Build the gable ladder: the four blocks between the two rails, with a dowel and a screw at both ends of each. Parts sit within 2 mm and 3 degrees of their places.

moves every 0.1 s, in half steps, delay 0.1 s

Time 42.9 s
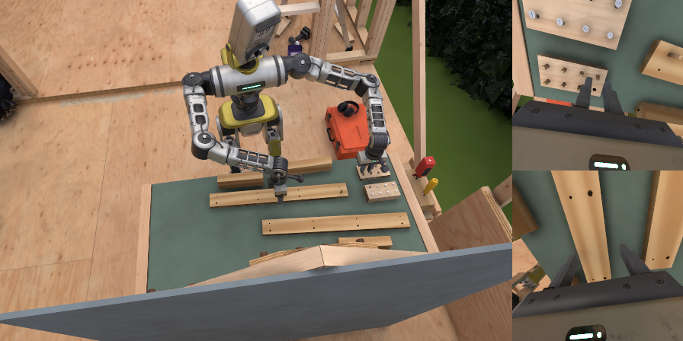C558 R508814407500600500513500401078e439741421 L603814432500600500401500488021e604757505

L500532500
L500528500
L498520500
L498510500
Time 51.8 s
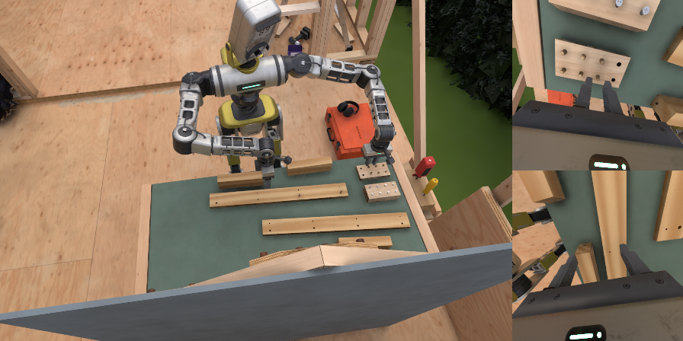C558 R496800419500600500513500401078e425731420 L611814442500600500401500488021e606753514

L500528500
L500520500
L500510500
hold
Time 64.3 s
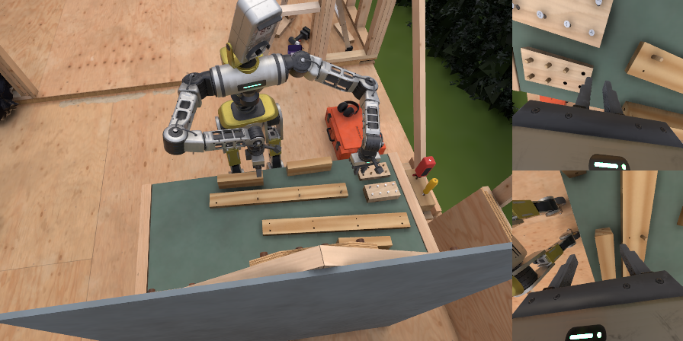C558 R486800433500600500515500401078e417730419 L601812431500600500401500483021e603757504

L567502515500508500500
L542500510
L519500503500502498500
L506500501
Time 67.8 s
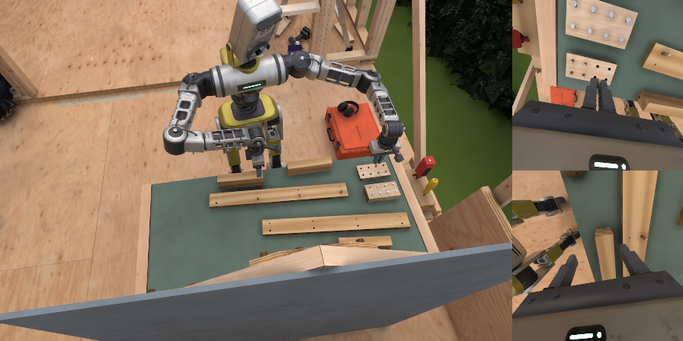C558 R486800433500600500515500401078e417730419 L612796434500600500401500487006e604751505

L500500500
hold
B500500497
B500500490
B500500480
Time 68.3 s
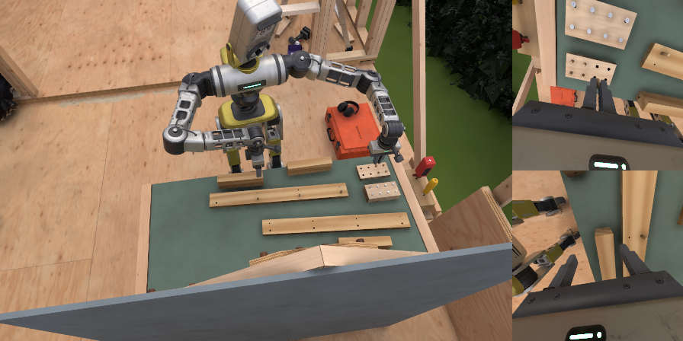C558 R486800433500600500514500401078e417730419 L611796433500600500401500488006e604751504

L498500498 B500500469
R498500500 B500500459
B500500450
L500500498 B500500442
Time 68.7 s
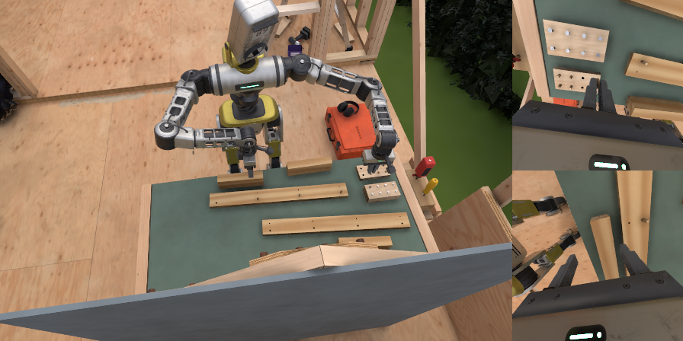C558 R477800432500600500504500400078e408730424 L602796420500600500400500498006e603751493

B500500434
L498500498 B500500428
R498500500 B500500424
B500500421
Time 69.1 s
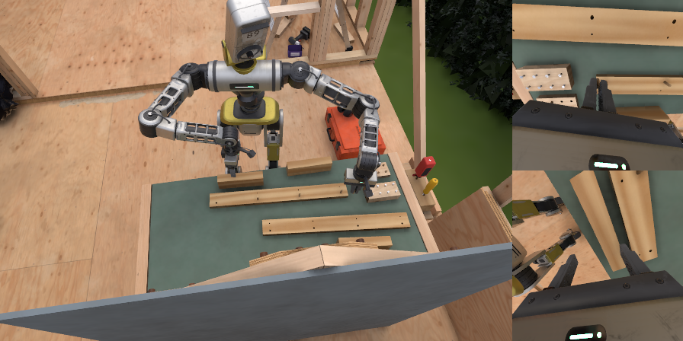C558 R460800433500600500484500401078e392730439 L579796396500600500402500518006e595751470

B500500419
B500500418
B500500420
B500500423
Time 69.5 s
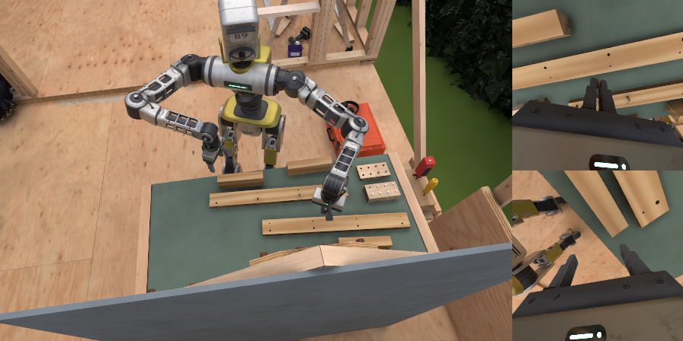C558 R440800440500600500461500408078e375730461 L547796375500600500409500541006e580751443

B500500428
B500500433
B500500439
B500500447
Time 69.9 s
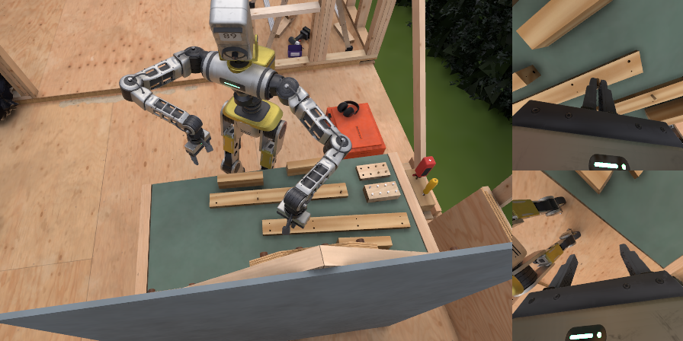C558 R422800450500600500441500419078e364730489 L512796363500600500420500561006e557751418

L502500500 B500500457
R502500498 B500500467
B500500477
L502500500 B500500487
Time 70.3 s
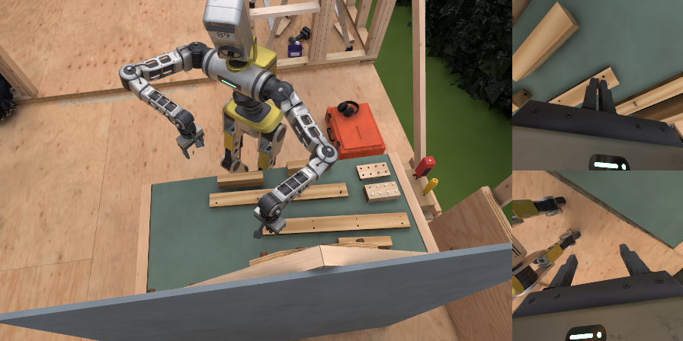C558 R416800456500600500433500425078e361730499 L497796360500600500427501568006e548751411

L504500499
hold
hold
hold
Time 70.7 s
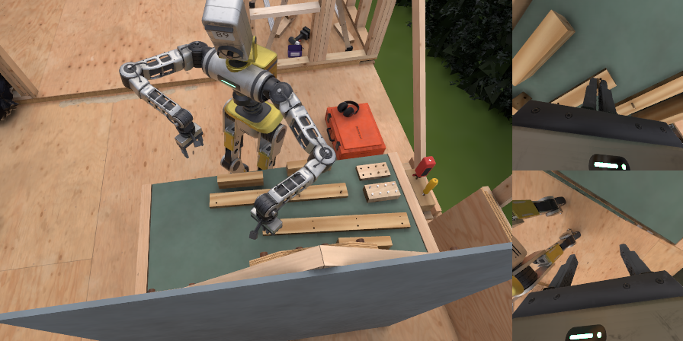C558 R415800457500600500432500426078e361730502 L495796359500600500428500569006e546751410

R500500500
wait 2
L491502507500496500500
L478506517500490500500
L460512530500482500500
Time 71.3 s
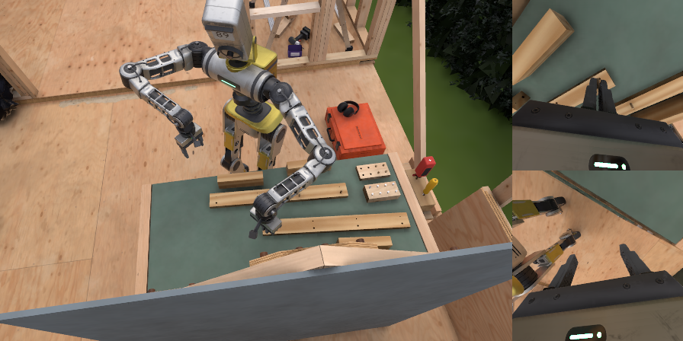C558 R415800456500600500432500426078e361730502 L494796360500600500426500568006e546751410

L442518545500474500500
L427522555500468500500
L420524562500464500500
L418526564500464500500
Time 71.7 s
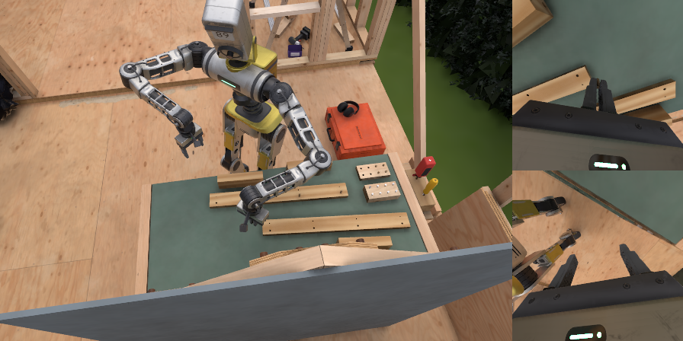C558 R415800457500600500432500426078e361730502 L481800370500600499414501552006e542754409

L418526564500464502500
L418526562500462502500
L416526562502462500500e442524492
L416524562500462500500
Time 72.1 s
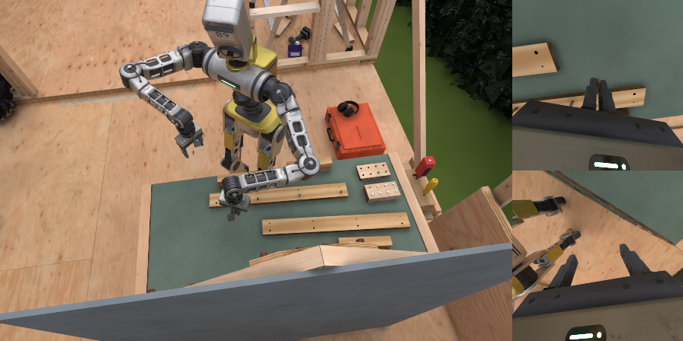C558 R415800457500600500432500426078e361730502 L463806384500600499404500527006e532761407

L418524562500462502500
L425524559500466502500
L435520552500470500500
L453514537500478500500
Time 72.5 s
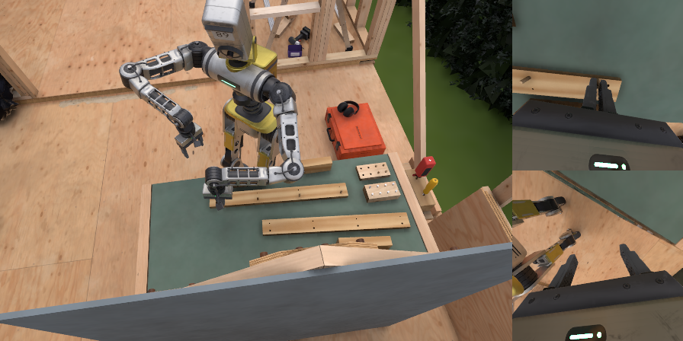C558 R415800457500600500432500426078e361730502 L445811398500600500400500499006e515767407

L471510522500486500500
L487504510
hold
hold
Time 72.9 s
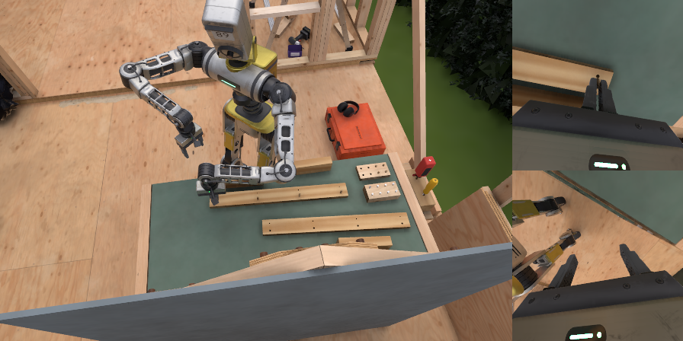C558 R415800457500600500432500426078e361730502 L441812401500600500400500493006e512769407

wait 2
L500506500
L498514500
L498522502
L500524502
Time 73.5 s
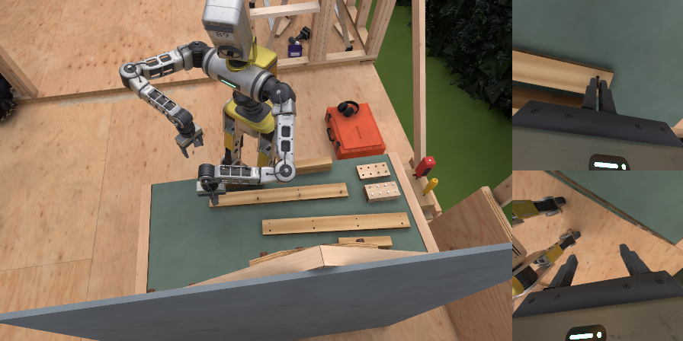C558 R415800457500600500432500426078e361730502 L441814401500600500400500493006e512769408

L500522500
L500516500
L500510500
hold
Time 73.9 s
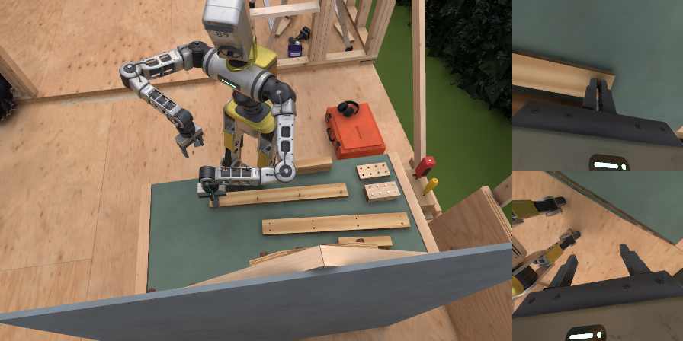C558 R415800457500600500432500426078e361730502 L441818401500600499400500493006e512771408

hold
hold
hold
hold
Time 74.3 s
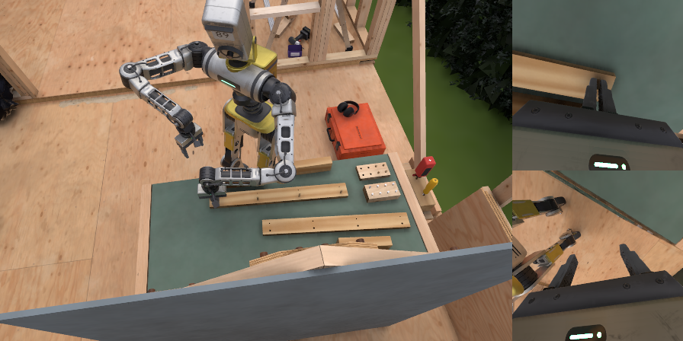C558 R415800456500600500432500426078e361730502 L441819401500600500400500493005e512772409

hold
hold
hold
L500500500500500500512
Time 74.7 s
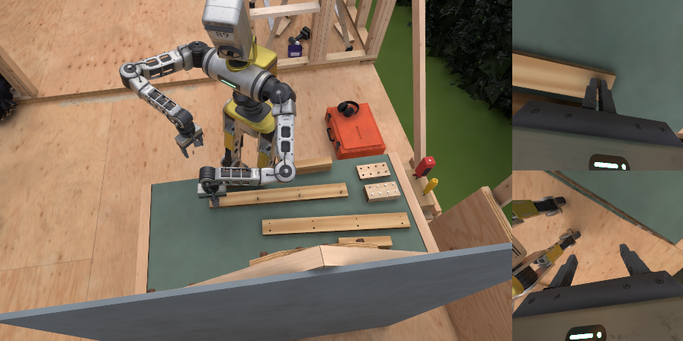C558 R415800457500600500432500426078e361730502 L441819401500600500400500493005e512771409

hold
hold
hold
hold
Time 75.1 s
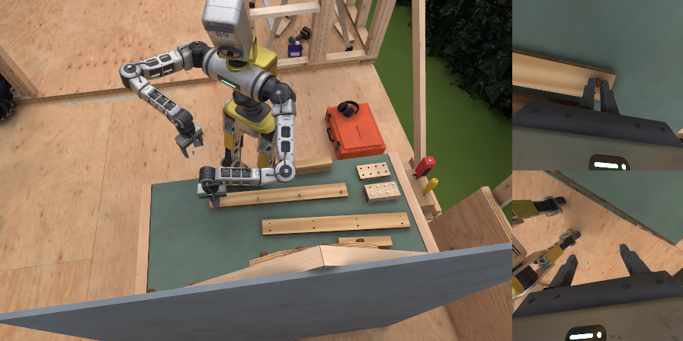C558 R415800457500600500432500426078e361730502 L441818401500600500400500493018e512771408

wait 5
L500494500
L500484500
L500468500500498502500
L500452500500496502500
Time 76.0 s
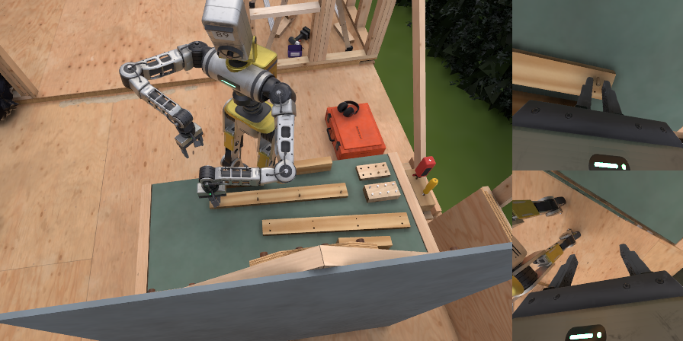C558 R415800457500600500432500426078e361730502 L441817401500600500400500493018e512771408

L504450497503492504500
L511464490503486506500e519480491
L525480478503480510540e538486495
L541492464506474511540
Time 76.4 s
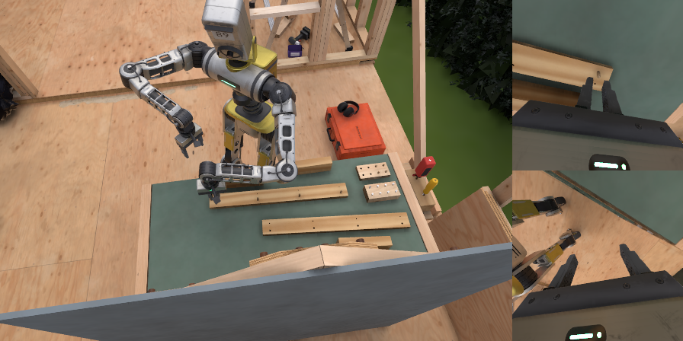C558 R415800457500600500432500426078e361730502 L442808400497600501401497487018e514767407

L554500454506470515540
L560502449506468515516
L561500447506466515500
L561498447506466517500
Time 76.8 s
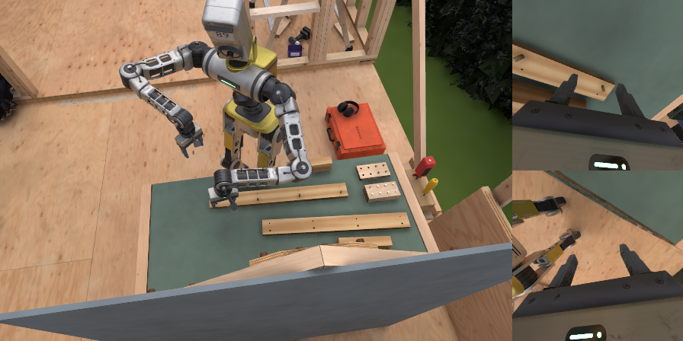C558 R415800456500600500432500426078e361730502 L452807391487599503407489466070e528766408

L563500445506466517500
L563500445506466515500
L563500445506466515500
L561498447506466515500
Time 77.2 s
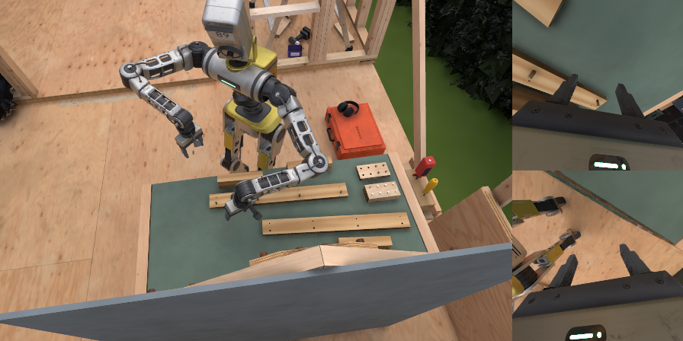C558 R415800457500600500432500426078e361730502 L465807380474597503420480443070e543764412

L561498445506466517500
L563498445506466517500
L563498445506468515500
L563498445506468515500
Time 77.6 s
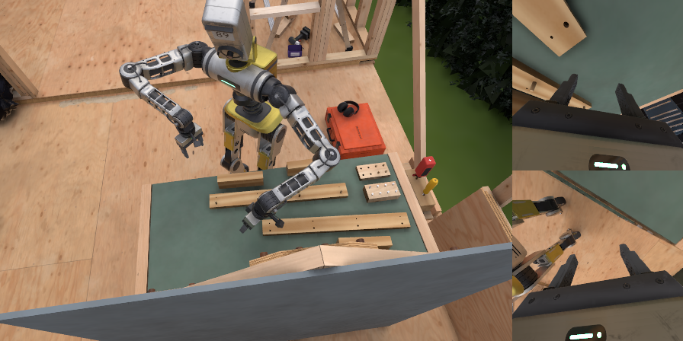C558 R415800457500600500432500426078e361730502 L479806368462592500440475424070e553760416

L563500443506466515500
L563498443506466515500
L563498445506466517500
L563498445506466517500e513486506
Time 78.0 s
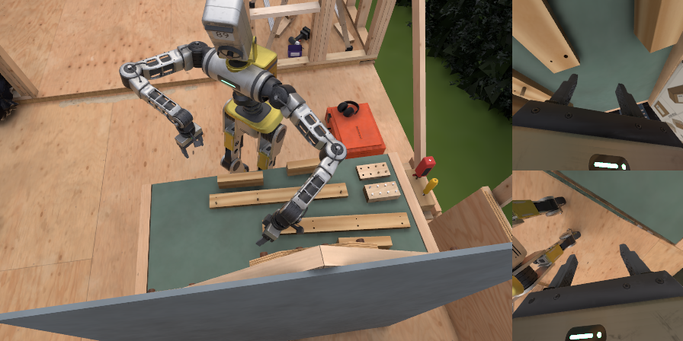C558 R415800457500600500432500426078e361730502 L492806356452588494463473411070e558757419

L565498442506466515500
L563498443506466515500
L561500445506466515500
L558500450506470513500
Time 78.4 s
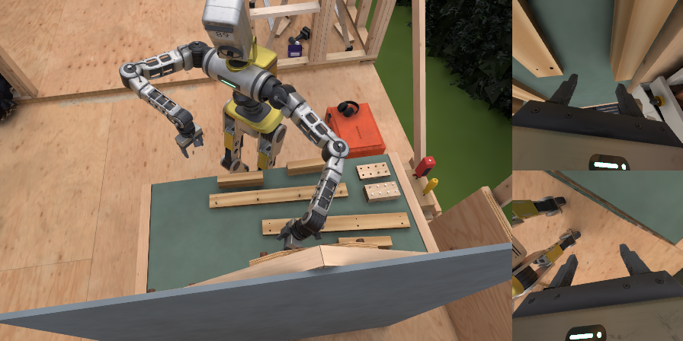C558 R415800457500600500432500426078e361730502 L507805342444581484493476403070e560756420

L548498457504474512500
L532498469503482508500
L520500483503490504500
L509500493500496502500
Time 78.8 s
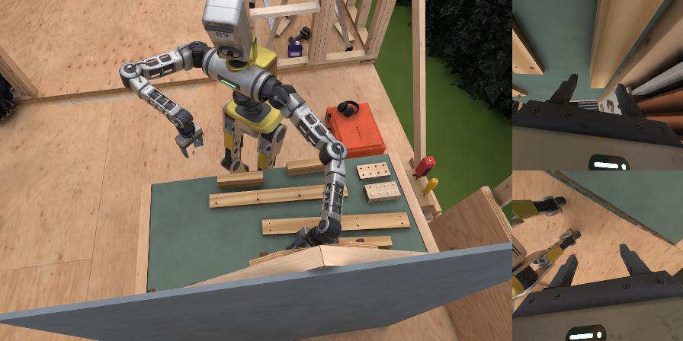C558 R415800457500600500432500426078e361730502 L516805335441577477510479403070e558758419

L502500498
hold
hold
L500510498
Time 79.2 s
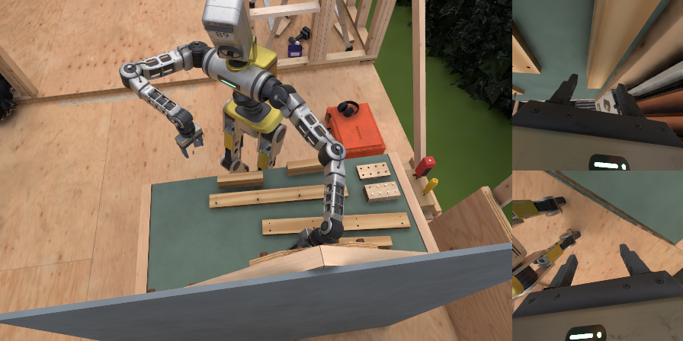C558 R415800457500600500432500426078e361730502 L517805334441577476512479403070e557758419

L499524494
L501540490
L500546488
L501542490
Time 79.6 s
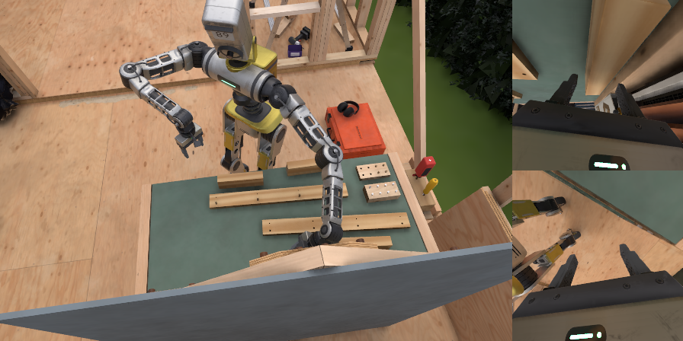C558 R415800457500600500432500426078e361730502 L517811332441577476512479403070e555760417

L501530494
L502516498
hold
hold
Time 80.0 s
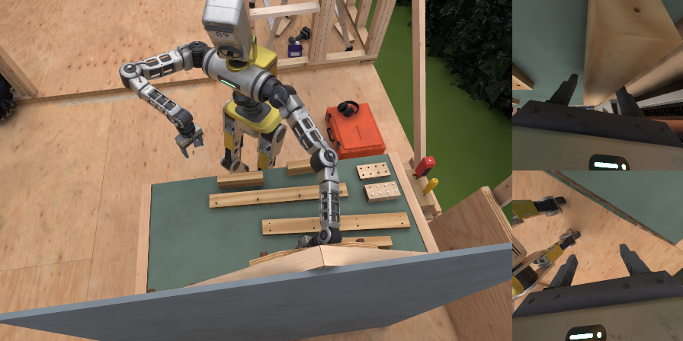C558 R415800457500600500432500426078e361730502 L517817331441577476512479403070e550763416

L500500500500500500460
L500500500500500500460
L500500500500500500473
hold
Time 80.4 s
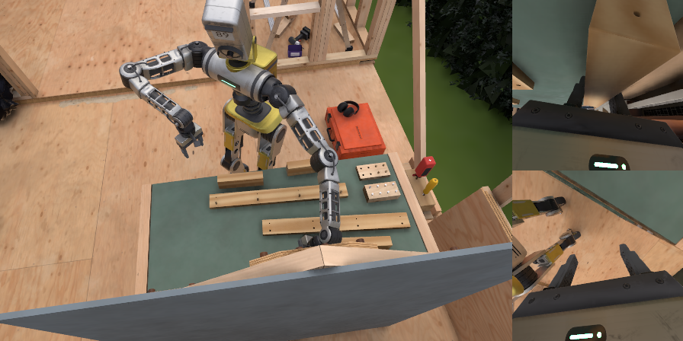C558 R415800457500600500432500426078e361730502 L517816331441577476512479403037e550763416

hold
hold
R501500508 L500490500
R503500520 L498474500500502498500
R503500538 L500452498497504496500
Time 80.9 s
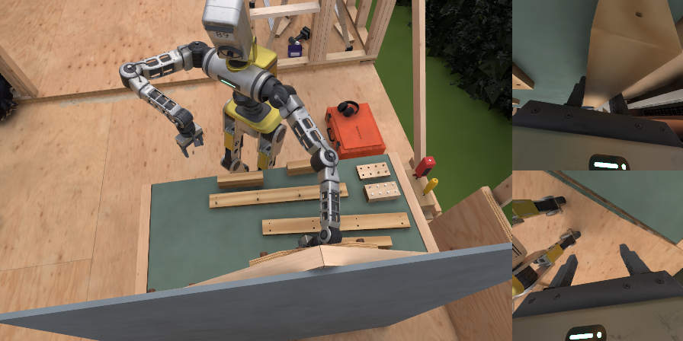C558 R416800458500600500432500426078e361730503 L517815331441577476512479403037e551762416

R504500554 L500436500495506493500
R505500562 L502424500490510487500
R506500560 L502422500485516480500
R504500544 L499426506485520476500
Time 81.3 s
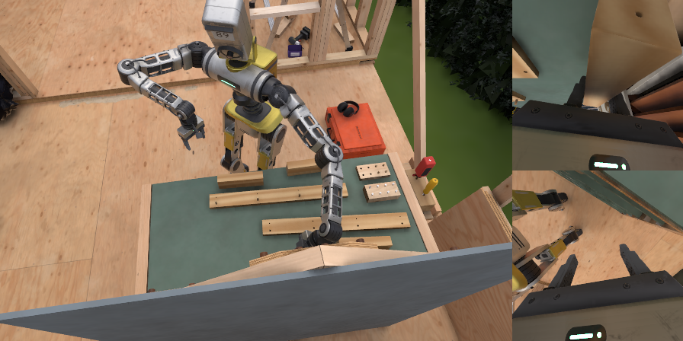C558 R416800469500600500432500426078e358730507 L517802331446580475505474404037e554758416

R502500528 L490434516482520474500
L480450529482520474500
R501500506 L468466543482520474500
L457484556484520474500
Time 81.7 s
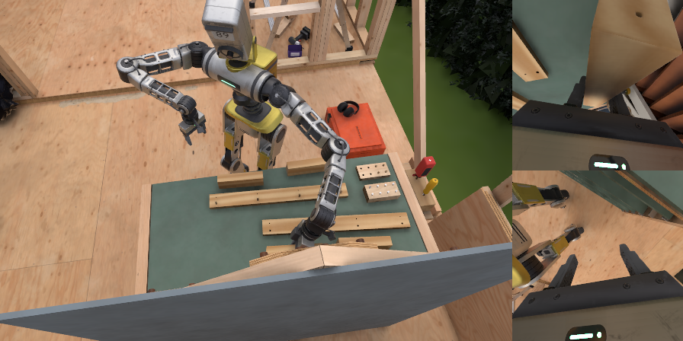C558 R417800474500600500432500426078e357730510 L513789337460587471482462409037e561750420

R500500500 L449494566482522474500
L445500568482522474500
L445500568484522474500
L445498568484522474500
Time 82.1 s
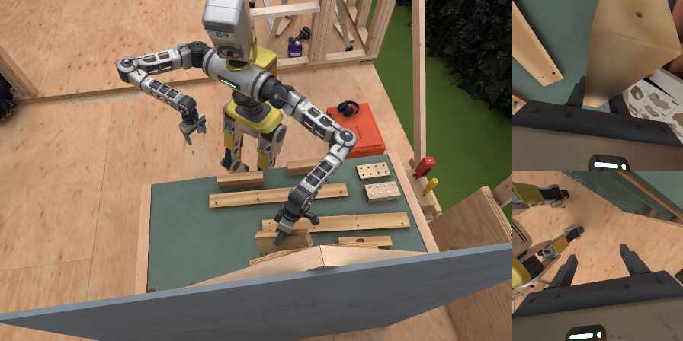C558 R417800474500600500432500426078e357730510 L504789349471589466463456418037e565746423

L445498568484522474500
L445498568482520474500
L445500568482520474500e482516484
L447498566482522474500
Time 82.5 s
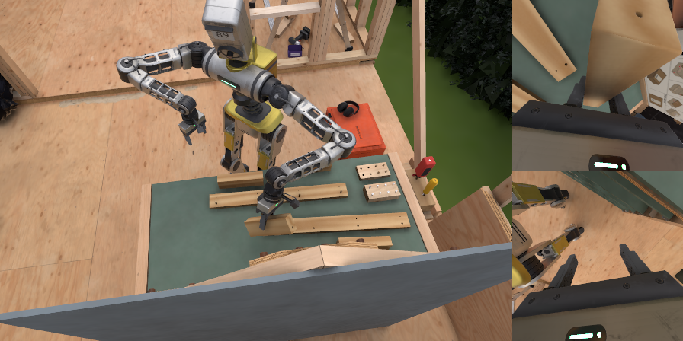C558 R417800474500600500432500426078e357730510 L492789364483589458443456431037e565747423

L447498566484522474500
L445498566484520474500
L445498566482520474500
L445496566482520474500
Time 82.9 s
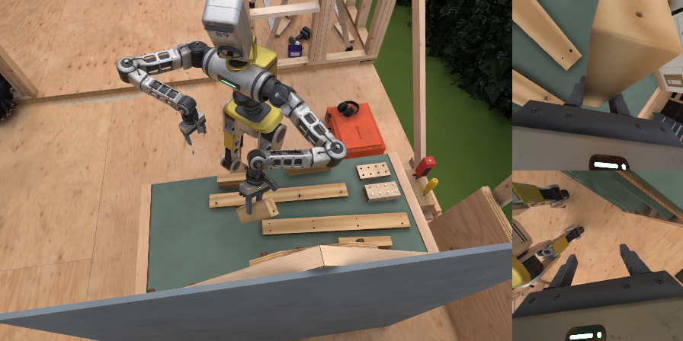C558 R417800474500600500432500426078e357730510 L481789378492585449425461446037e557753417

L445496566484520474500
L448498562485520476500
L453498557487518478500e421510471
L457498552487516480500e428460462
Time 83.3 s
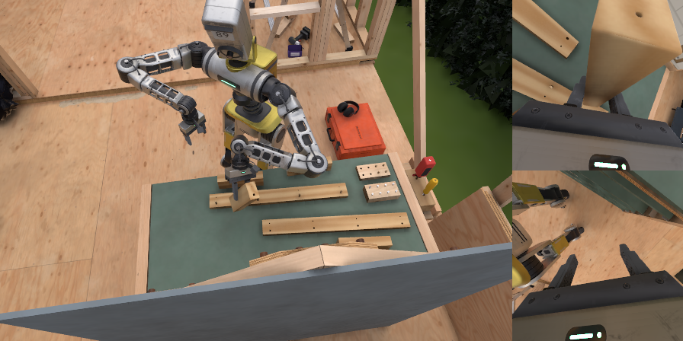C558 R417800474500600500432500426078e357730510 L469788393500579438411472464037e536763409

L458496548487514482500e425424458
L462496546489514481500e420410465
L459498550489516479500e403406473
Re500502500 L451498557486518476500e373398488
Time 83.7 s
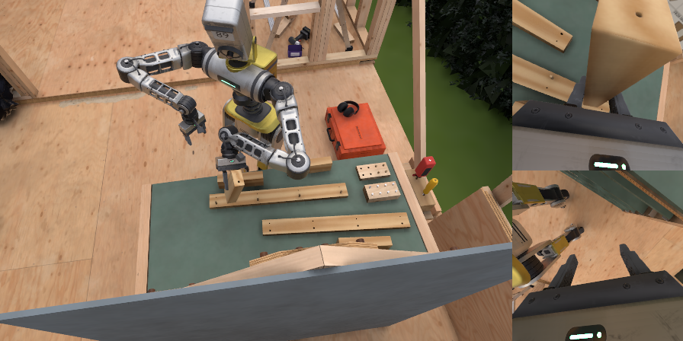C558 R417800474500600500432500426078e357730510 L461788402503573432405481475037e524751403

L450496560484518474500e359406506
L451494557485518476500e364422525
Re500494500 L462496548487514482500e395446529
L474496532492510487500e429468526
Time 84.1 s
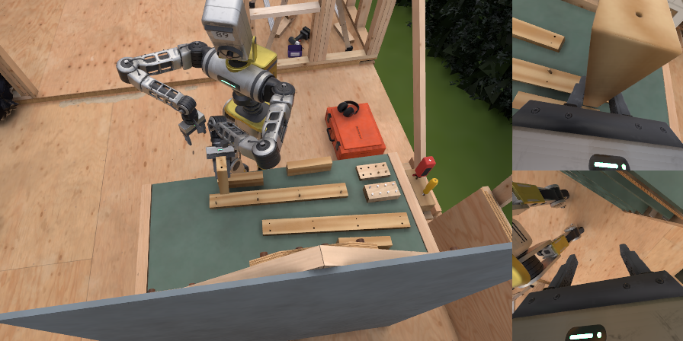C558 R417800474500600500432500426078e357730510 L451787414506564423401496489037e496732403

L486496518495506493500e462484515
Le487494506
hold
hold
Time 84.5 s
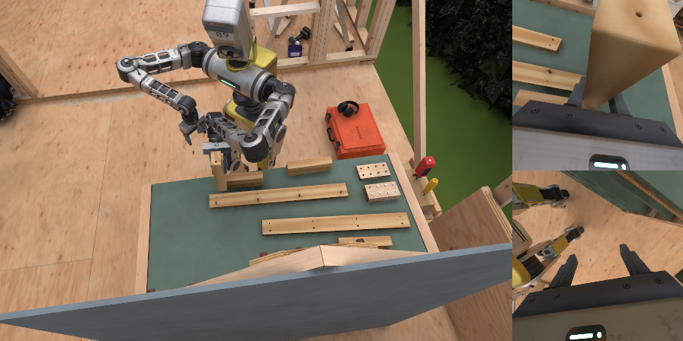C558 R417800474500600500432500426078e357730510 L448787417506561421400500493037e486727407

hold
L498500500
hold
hold
L492500489e500482502
